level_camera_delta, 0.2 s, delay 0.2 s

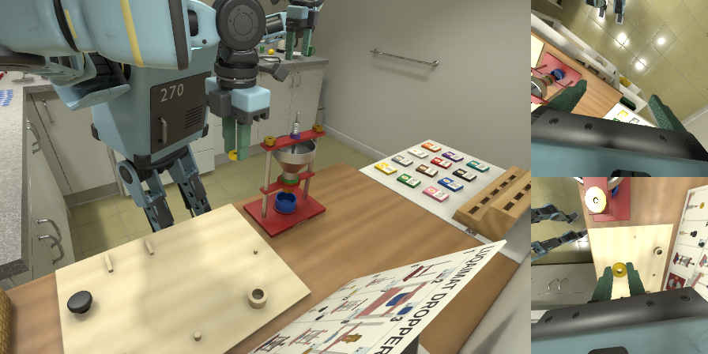R -39 241 444, 0 100 0, 72 0 -69, 25. L 106 139 889, 0 100 0, 49 0 87, 110. Base. Camera 488, 4 56 83, 100 -6 0

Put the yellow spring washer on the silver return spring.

R561450559500509499494 L500500500 B500500500
